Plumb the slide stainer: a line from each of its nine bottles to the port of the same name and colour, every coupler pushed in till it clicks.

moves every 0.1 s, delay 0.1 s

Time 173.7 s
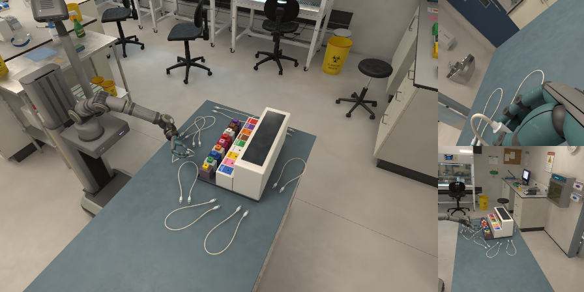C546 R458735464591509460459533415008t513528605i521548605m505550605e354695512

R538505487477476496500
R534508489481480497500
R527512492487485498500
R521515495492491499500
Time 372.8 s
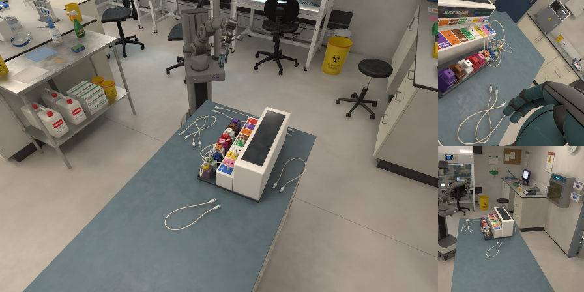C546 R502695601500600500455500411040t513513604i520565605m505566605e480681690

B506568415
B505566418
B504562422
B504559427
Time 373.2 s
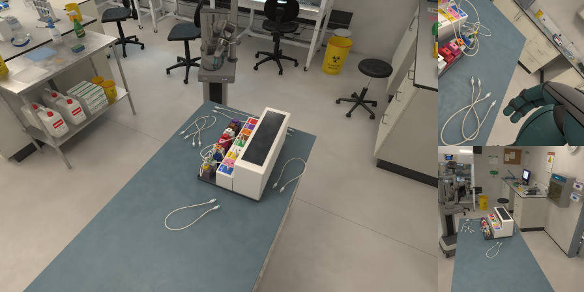C546 R496695595500600500437500422040t513513604i520565605m505566605e494681686

B503555432
B503551437
B502545443
B502540450
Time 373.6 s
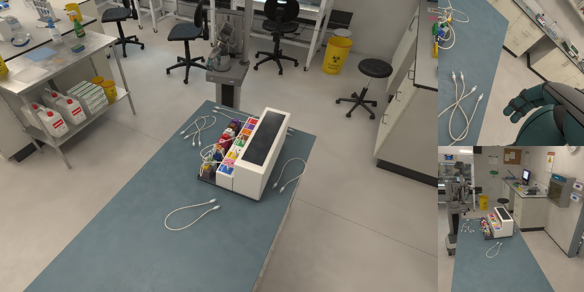C546 R488695591500600500422500438040t513513604i520565605m505566605e504681681

B502535456
B501530463
B501524470
B500518478
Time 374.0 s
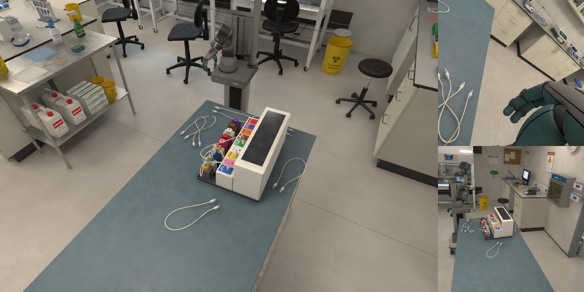C546 R483695589500600500414500448040t513513604i520565605m505566605e511681676

B500512485
hold
B500504498
B500507500
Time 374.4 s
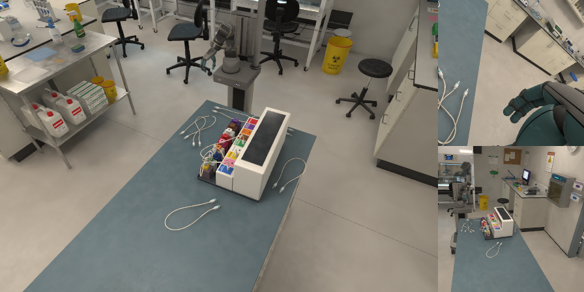C546 R482695589500600500412500452040t513513604i520565605m505566605e513681675

B500514500
B500520501
B500527501
B500534500
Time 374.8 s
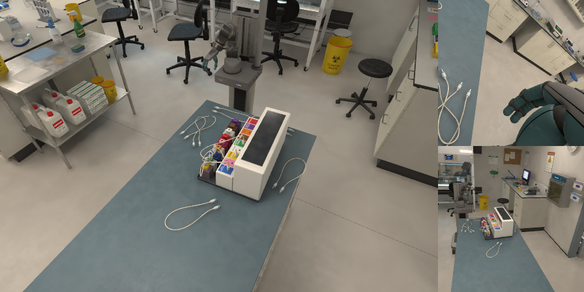C546 R485695587500600500412500452040t513513604i520565605m505566605e517681672

B500540500
B500545500
B500550501
B500556500
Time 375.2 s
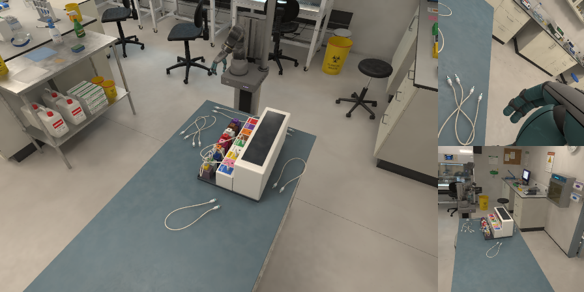C546 R499695580500600500412500452040t513513604i520565605m505566605e530681665

B500561500
B500565500
B500569501
B500572501
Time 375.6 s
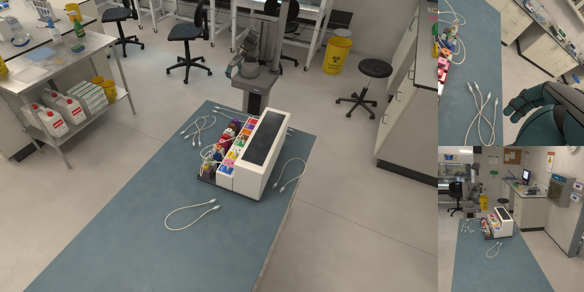C546 R517695570500600500412500452040t513513604i520565605m505566605e551681654

B500575501
B500577501
B500579501
B500580500
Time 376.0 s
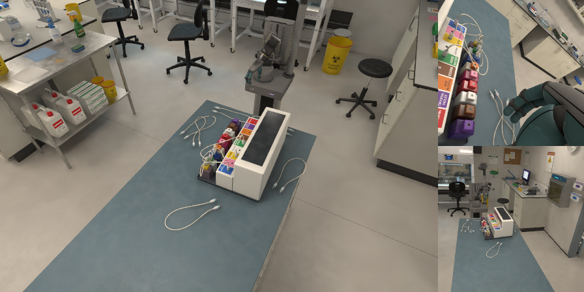C546 R542695557500600500412500452040t513513604i520565605m505566605e577681641

B500581500
B500581501
B500581501
B500580501
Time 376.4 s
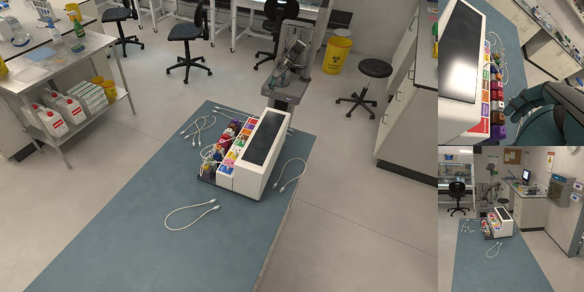C546 R571695542500600500412500452040t513513604i520565605m505566605e605681626

B500579500
B500576501
B500573500
B500570501
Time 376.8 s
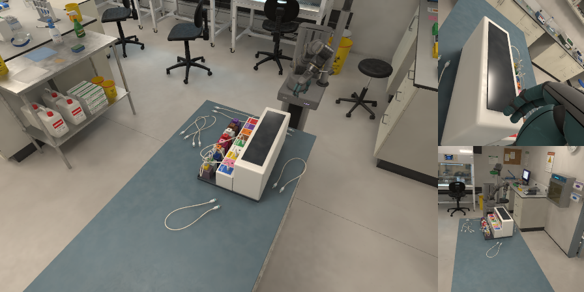C546 R603695525500600500413499451040t513513604i520565605m505566605e633681611

B500567500
B500563501
B500559500
B500554501
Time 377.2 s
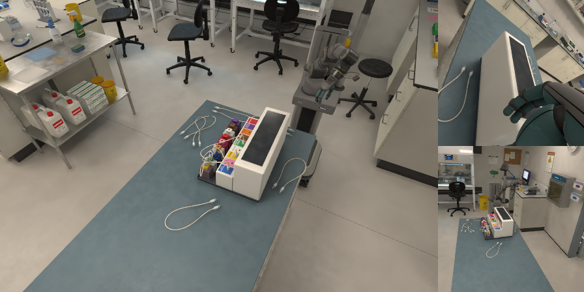C546 R627695513500600500413499451040t513513604i520565605m505566605e657681599

B500548500
B500542500
B500536500
B500531501
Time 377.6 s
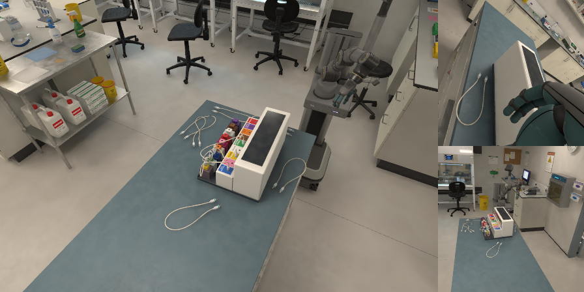C546 R644695504500600500413499451040t513513604i520565605m505566605e675681590

B500524501
B500518500
B500511500
B500505499
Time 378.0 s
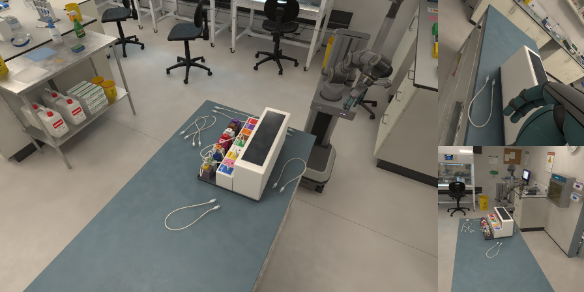C546 R653695499500600500413499451040t513513604i520565605m505566605e684681585

B500504496
B500507490
B500514482
B500520474
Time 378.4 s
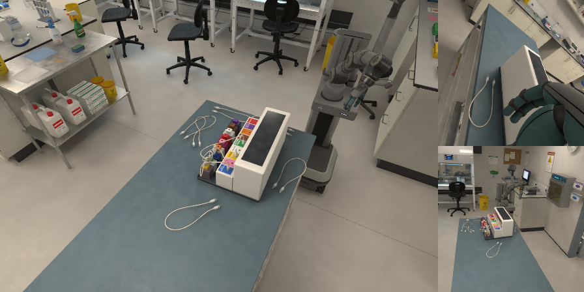C546 R654695499500600500412500452040t513513604i520565605m505566605e685681584

B501527467
B501532460
B502537453
B502542446
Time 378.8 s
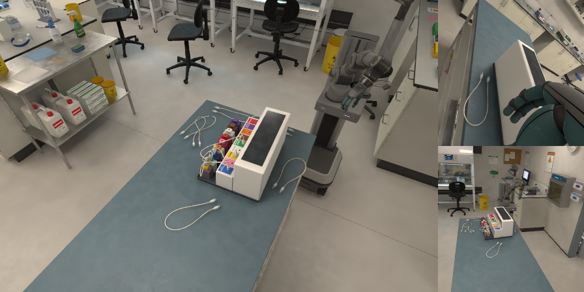C546 R650695498500600500408500460040t513513604i520565605m505566605e689681581

B503547441
B503552435
B503556430
B504560424
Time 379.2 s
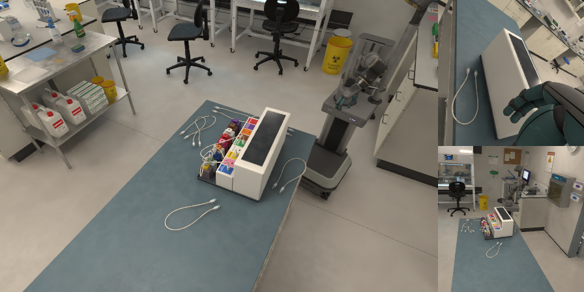C546 R644695498500600500403500475040t513513604i520565605m505566605e695681573

B504563420
B505566416
B505568414
B506570411
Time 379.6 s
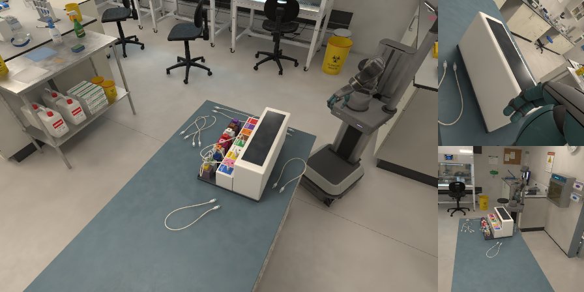C546 R636695499500600500400500493040t513513604i520565605m505566605e701681562

B506571409
B506573408
B506573407
B507574407
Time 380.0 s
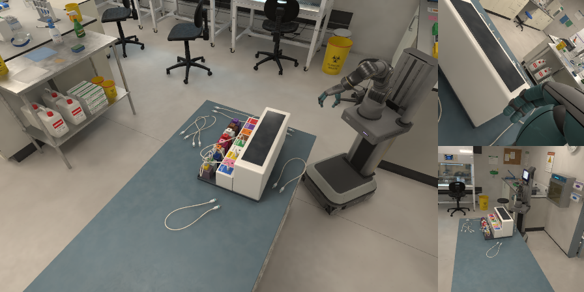C546 R625695503500600500402500521040t513513604i520565605m505566605e705681547

B507573407
B506572409
B505570411
B505568413
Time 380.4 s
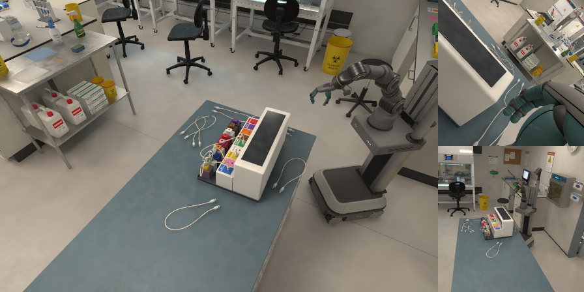C546 R616695509500600500411500545040t513513604i520565605m505566605e705681532

B505566416
B505563420
B504560424
B504556428
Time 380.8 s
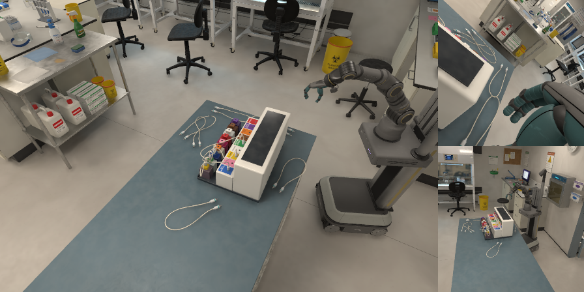C546 R610695517500600500424500565040t513513604i520565605m505566605e701681519

B503553434
B503548440
B502543446
B502537452
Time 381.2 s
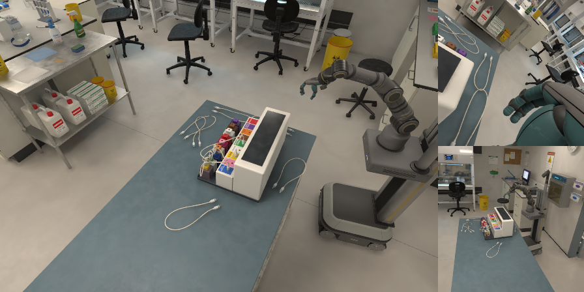C546 R606695524500600500437500578040t513513604i520565605m505566605e696681508

B501532458
B501527466
B501522473
B500516481
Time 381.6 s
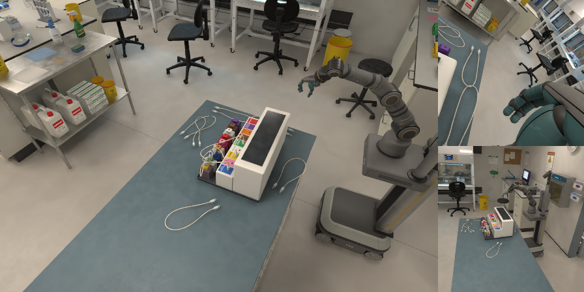C546 R605695529500600500447500585040t513513604i520565605m505566605e692681503

B500509488
B500504495
B501505499
B501511500
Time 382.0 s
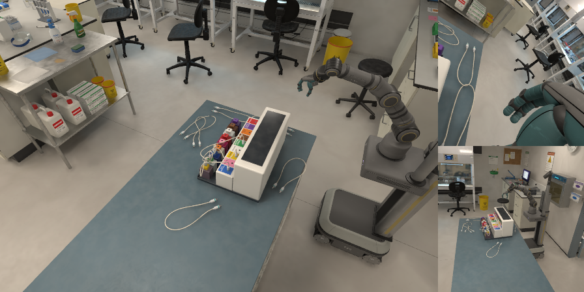C546 R604695530500600500450500587040t513513604i520565605m505566605e691681501

B503520500
B504528500
B505535500
B505542500
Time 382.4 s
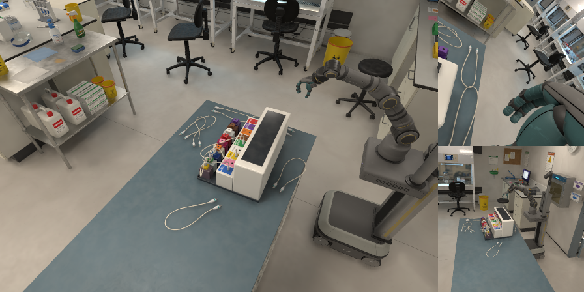C546 R601695525500600500450500587040t513513604i520565605m505566605e687681495

B506549500
B508555500
B509560499
B509565499
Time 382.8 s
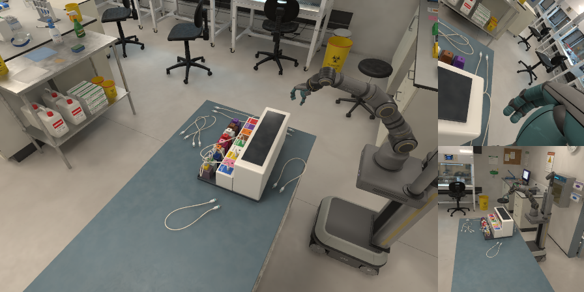C546 R590695509500600500450500587040t513513604i520565605m505566605e676681480

B509569499
B510573500
B510575499
B511577499
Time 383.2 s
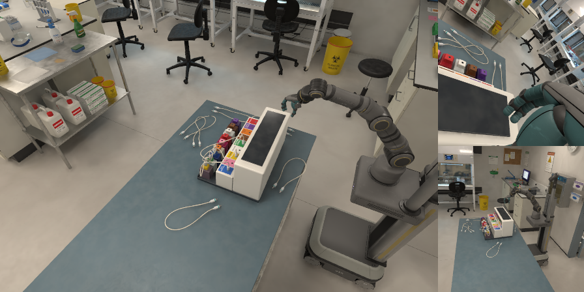C546 R575695487500600500450500587040t513513604i520565605m505566605e661681458

B511578499
B511579500
B510578500
B510577499
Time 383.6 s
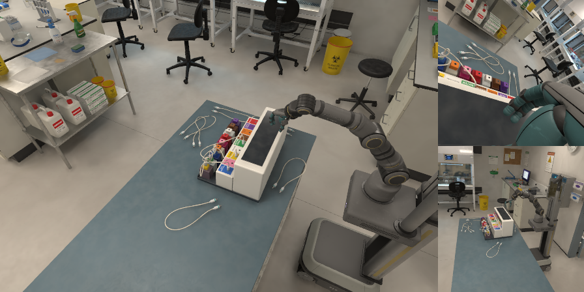C546 R557695462500600500450500587040t513513604i520565605m505566605e643681432

B510575499
B510572499
B510568500
B509563499
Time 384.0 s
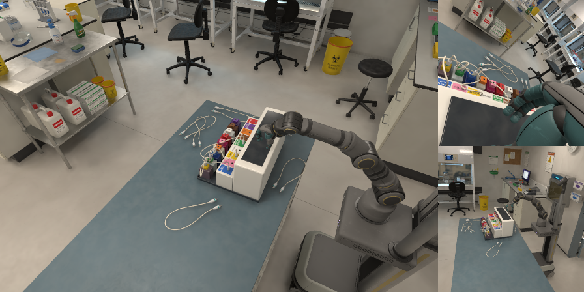C546 R542695440500600500451500587040t513513604i520565605m505566605e626681407

B508558499
B507552499
B506546500
B505539500
